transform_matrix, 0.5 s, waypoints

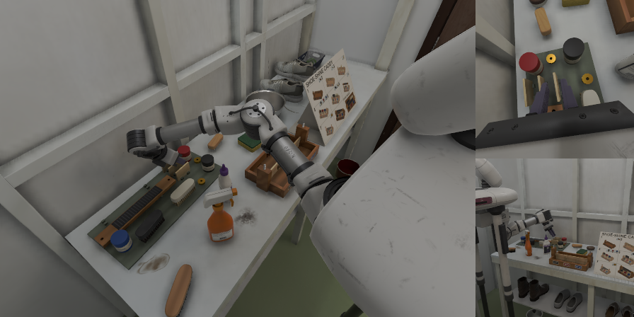R 856 41 105, 14 -55 -82, -97 -25 0, 24. Base. Camera 182 338 795, 53 -47 -70, -68 -73 -3
matrix: 0.199 -0.970 0.143 0.856 -0.796 -0.245 -0.553 0.041 0.572 -0.004 -0.820 0.105; gripper: 0.024
base: 0.000 0.000 0.000

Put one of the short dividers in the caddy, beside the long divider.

matrix: 0.185 -0.974 0.133 0.859 -0.802 -0.228 -0.552 0.033 0.568 -0.005 -0.823 0.045
